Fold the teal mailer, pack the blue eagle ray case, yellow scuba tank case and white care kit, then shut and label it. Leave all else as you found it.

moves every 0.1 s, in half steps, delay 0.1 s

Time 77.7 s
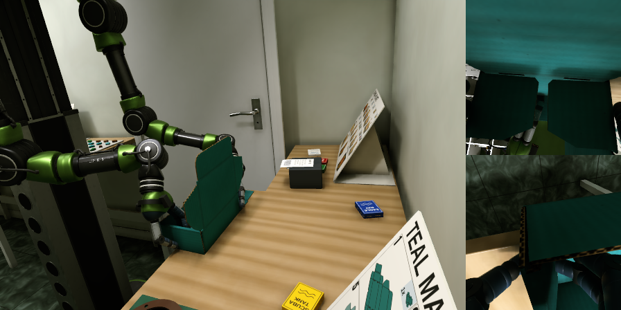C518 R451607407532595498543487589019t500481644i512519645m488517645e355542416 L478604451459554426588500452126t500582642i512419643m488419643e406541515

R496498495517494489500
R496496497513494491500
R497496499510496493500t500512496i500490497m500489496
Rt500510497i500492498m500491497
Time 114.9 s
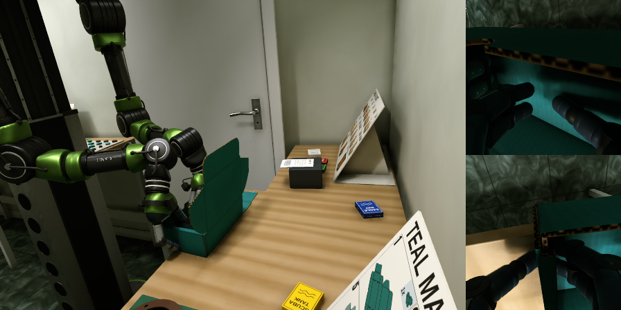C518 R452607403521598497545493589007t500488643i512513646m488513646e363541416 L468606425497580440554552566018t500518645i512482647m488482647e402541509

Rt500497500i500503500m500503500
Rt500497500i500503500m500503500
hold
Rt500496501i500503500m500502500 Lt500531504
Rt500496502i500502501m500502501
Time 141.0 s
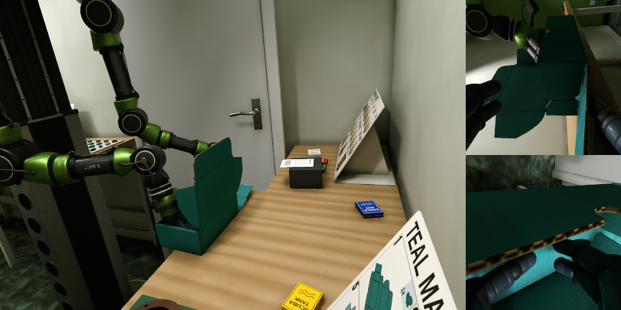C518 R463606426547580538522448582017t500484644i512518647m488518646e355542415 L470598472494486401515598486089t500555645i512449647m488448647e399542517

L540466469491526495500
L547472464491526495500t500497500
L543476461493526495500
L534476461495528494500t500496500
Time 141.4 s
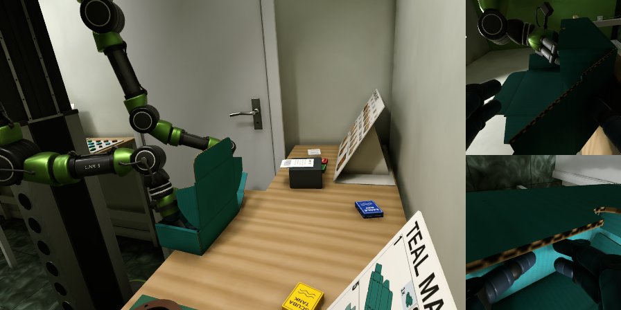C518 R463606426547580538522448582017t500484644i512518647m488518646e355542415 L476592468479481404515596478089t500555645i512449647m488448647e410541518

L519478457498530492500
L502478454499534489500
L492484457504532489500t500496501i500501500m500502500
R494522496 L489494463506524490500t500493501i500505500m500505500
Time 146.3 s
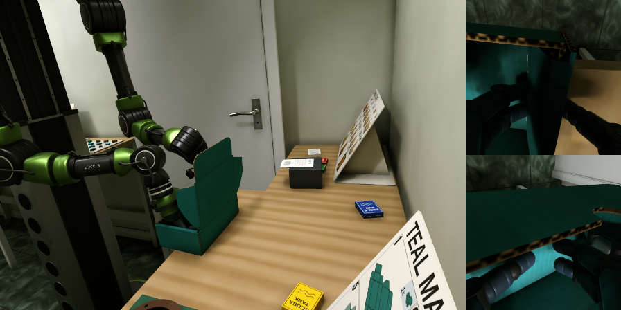C518 R463606426547580538522448582018t500483644i512518647m488518646e355542415 L476607449510598486546508588023t500519644i512478646m488479646e405541505

L504504503t500491497i500510498m500511498
L504502505t500490496i500511497m500511497
Lm500512496
L504500505t500489496i500512496m500513496
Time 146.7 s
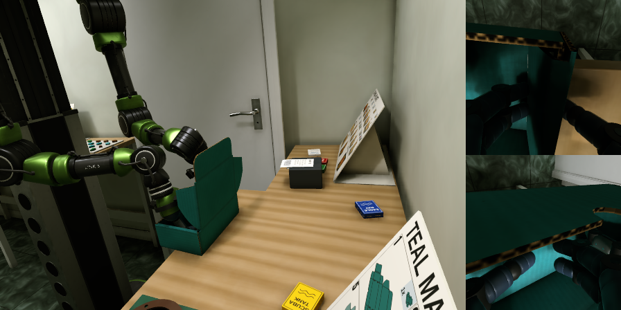C518 R463606426547580538522447582018t500483644i512518647m488518646e355542415 L476607449510598486546508588022t500518643i512478646m488480646e405541505

L504498505t500489496i500513496
L505498506t500488496i500514496m500514496
L505496506t500488495i500515495m500515495
Lt500488495m500516495
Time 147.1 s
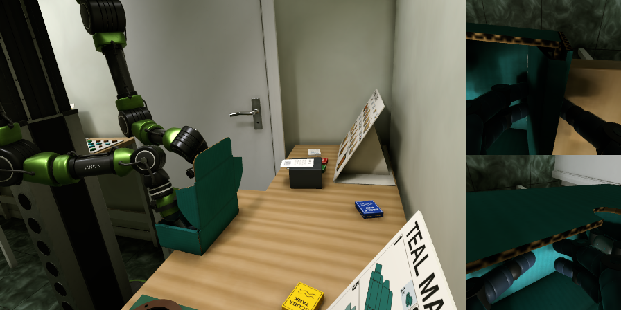C518 R463606426547580538522447582018t500483644i512518647m488518646e355542415 L476607449510598486546508588020t500516643i512478646m488479646e405541505

Lt500487494i500518494m500518493
L503496501t500487495m500517494
L503494501t500486494i500515495m500516494
Lt500485494m500514495
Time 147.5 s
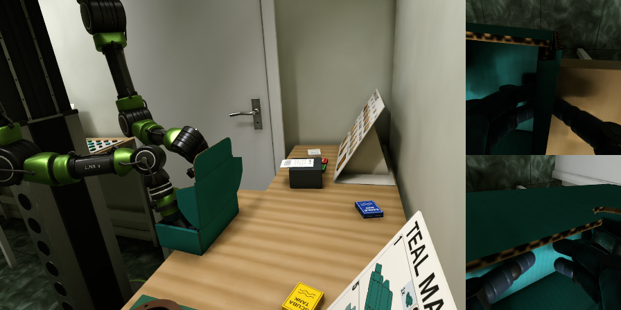C518 R463606426547580538522448582018t500483644i512518647m488518646e355542415 L476607450510599487546507589005t500511642i512489643m488489644e405541505

R493522495 Lt500486494
Lt500485494i500510497m500512496
Lt500485493m500513495
L501498497t500487494i500509497m500512495
L501500497t500488495m500512496
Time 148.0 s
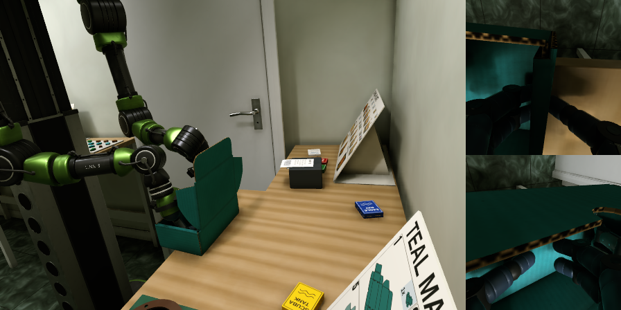C518 R463606426547580538522448582018t500483644i512518647m488518646e355542415 L477606450510599487546507589004t500510643i512489645m488489645e405541505

L501504497t500490495i500508497m500510496
L501508497t500490496i500507498
L501512497t500491496i500506498m500509496
L501514497m500509497
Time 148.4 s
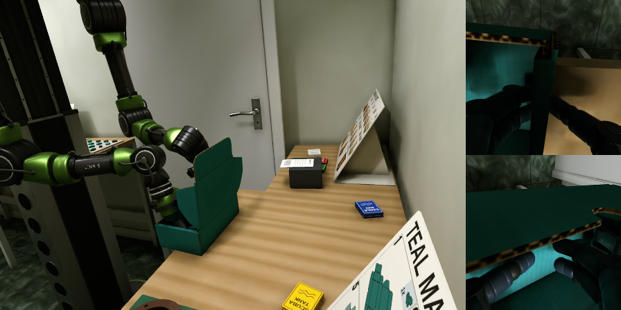C518 R463606426547580538522448582019t500483644i512518647m488518646e355542415 L477607450511598486546507589004t500511643i512489645m488489645e405541505

L501516497t500492497m500508497
Li500505498
hold
hold
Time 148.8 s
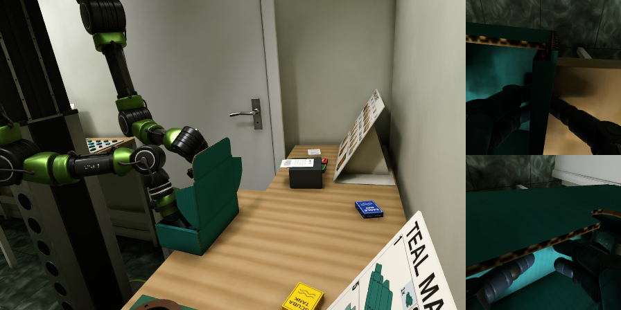C518 R463606426547579538522448582019t500482644i512518647m488518646e355542415 L477607450511598486546507589004t500510643i512489645m488489645e405541505

Lt500493498i500505499
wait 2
R494504496t500467504 L499506498
R494486496501500502500 L500500500
R494486496 L500498500
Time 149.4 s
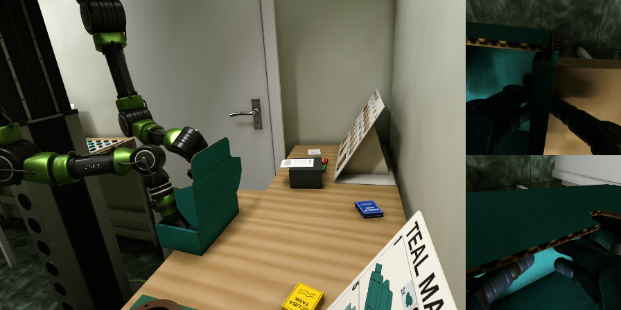C518 R463606426547580538522448582020t500481645i512518647m488518646e355542415 L477607450511598486546507588005t500511643i512489645m488489645e406541505

R497494495t500475502 L501498497t500491496
R513502489t500483501 L513500491500498500500
R529504481499500503500t500488501 L531500485500496500500
R542504477t500492501 L543500479500494500500t500492497i500507498m500509497
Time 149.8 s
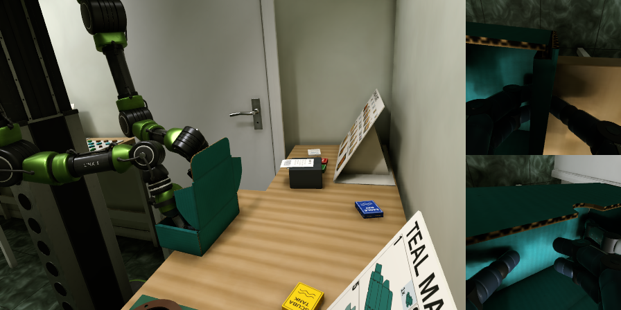C518 R463603425547580538522448582036t500465648i512518647m488518646e355542415 L477607449511599486546507589005t500511643i512489645m488489645e406541505

R548504476501500502500t500496501 L549500478500492500500
R550502475501500502500t500499501 L549500478
R547502477501500502500t500502500 L545500478500494500500
R532512484t500503500 L530500483
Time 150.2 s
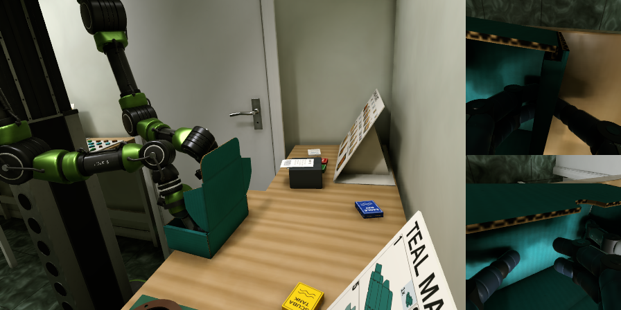C518 R472603420546581538523448582034t500467649i512518647m488518646e366541415 L486607445511599487542507590005t500511643i512490646m488489646e414538497

R516524492t500505500
R502530499t500507499 Lt500490496i500505498m500511496
R498532501t500504499
R498528505t500502500
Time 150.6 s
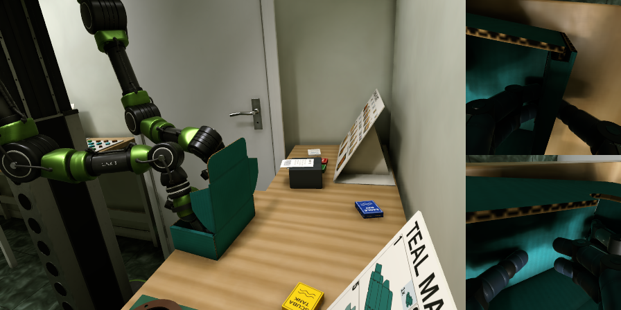C518 R475605418546581537524449583024t500477647i512518647m488518646e368540415 L489607444511599487541507591005t500511644i512490645m488489646e416537496

R498522505t500498501
hold
Rt500492503 L500500500
Rt500490504
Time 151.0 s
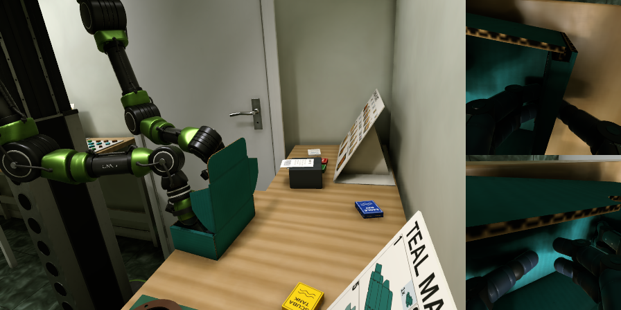C518 R476607418546581537523449583015t500486643i512518647m488518646e369540415 L489607444511599487541507591005t500511644i512490645m488489646e416537496

Rt500489504
R496516506t500488504
R496520506t500486504
Rt500485505
Rt500484505
Rt500482506
Rt500481506
